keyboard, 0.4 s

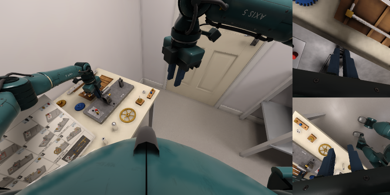R 94 249 288, 0 100 -1, 47 -1 -88, 28. L -310 552 478, 8 100 -2, 23 0 97, 9. Base. Head 0 50. Camera 592, 0 77 64, 100 0 0

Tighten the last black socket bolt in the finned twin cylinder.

L> d3 w3 i1 e52 x9
